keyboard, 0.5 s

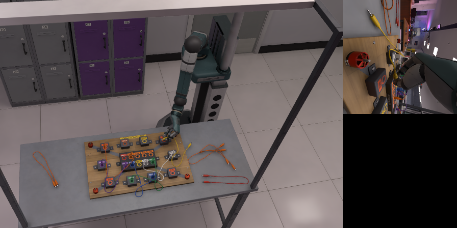R 143 1768 1274, -63 67 -39, 43 -12 -90, 0, tips 14 36 124, 17 57 125, 7 45 63. Base. Camera 1846, 8 77 63, 100 -10 0

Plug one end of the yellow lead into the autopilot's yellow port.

> f23 w1 q2 j4
